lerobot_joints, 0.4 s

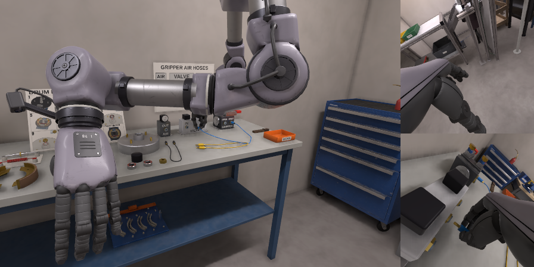R joints -14 26 69 6 -86 143, 159 -561 913, 0 1 -100, -83 -56 0, 8, tips 15 35 124, 21 58 125, 5 57 126, -12 42 57, -28 39 51. L joints -16 16 105 -13 -102 131, 285 451 1049, 21 0 -98, 58 -80 13, 96, tips 15 12 123, 26 -105 124, 5 -106 125, -16 -106 122, -40 -102 103. Torso joints 759. Base. Camera 79 724 1281, 5 -95 -30, -100 -6 3
{"right_j1.pos": -14.1, "right_j2.pos": 26.0, "right_j3.pos": 69.3, "right_j4.pos": 5.6, "right_j5.pos": -86.2, "right_j6.pos": 143.1, "right_grip.pos": 8, "right_thumb_x.pos": 15.3, "right_thumb_y.pos": 35.0, "right_thumb_z.pos": 123.9, "right_index_x.pos": 21.4, "right_index_y.pos": 58.5, "right_index_z.pos": 125.3, "right_middle_x.pos": 5.0, "right_middle_y.pos": 56.8, "right_middle_z.pos": 125.6, "right_ring_x.pos": -11.7, "right_ring_y.pos": 42.1, "right_ring_z.pos": 56.5, "right_little_x.pos": -27.6, "right_little_y.pos": 39.4, "right_little_z.pos": 51.3, "left_j1.pos": -15.6, "left_j2.pos": 16.1, "left_j3.pos": 105.3, "left_j4.pos": -12.9, "left_j5.pos": -101.7, "left_j6.pos": 131.2, "left_grip.pos": 100, "left_thumb_x.pos": 15.0, "left_thumb_y.pos": 12.0, "left_thumb_z.pos": 123.1, "left_index_x.pos": 25.9, "left_index_y.pos": -105.4, "left_index_z.pos": 124.4, "left_middle_x.pos": 5.0, "left_middle_y.pos": -106.2, "left_middle_z.pos": 125.3, "left_ring_x.pos": -16.1, "left_ring_y.pos": -106.4, "left_ring_z.pos": 121.7, "left_little_x.pos": -39.7, "left_little_y.pos": -102.0, "left_little_z.pos": 103.2, "t1.pos": 759.0, "forward.pos": 0.0, "left.pos": 0.0, "turn_left.pos": 0.0}

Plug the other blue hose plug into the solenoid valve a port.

{"right_j1.pos": -12.6, "right_j2.pos": 26.5, "right_j3.pos": 67.2, "right_j4.pos": 5.3, "right_j5.pos": -85.2, "right_j6.pos": 141.8, "right_grip.pos": 0, "right_thumb_x.pos": 18.1, "right_thumb_y.pos": 59.8, "right_thumb_z.pos": 113.5, "right_index_x.pos": 20.5, "right_index_y.pos": 45.8, "right_index_z.pos": 120.6, "right_middle_x.pos": 5.0, "right_middle_y.pos": 44.1, "right_middle_z.pos": 119.4, "right_ring_x.pos": -11.5, "right_ring_y.pos": 41.3, "right_ring_z.pos": 57.1, "right_little_x.pos": -27.3, "right_little_y.pos": 39.5, "right_little_z.pos": 51.2, "left_j1.pos": -15.6, "left_j2.pos": 16.1, "left_j3.pos": 105.3, "left_j4.pos": -12.9, "left_j5.pos": -101.8, "left_j6.pos": 131.2, "left_grip.pos": 100, "left_thumb_x.pos": 15.0, "left_thumb_y.pos": 11.9, "left_thumb_z.pos": 123.1, "left_index_x.pos": 25.9, "left_index_y.pos": -105.4, "left_index_z.pos": 124.4, "left_middle_x.pos": 5.0, "left_middle_y.pos": -106.2, "left_middle_z.pos": 125.3, "left_ring_x.pos": -16.1, "left_ring_y.pos": -106.4, "left_ring_z.pos": 121.6, "left_little_x.pos": -39.7, "left_little_y.pos": -102.0, "left_little_z.pos": 103.2, "t1.pos": 759.0, "forward.pos": 0.1, "left.pos": -0.1, "turn_left.pos": 0.0}
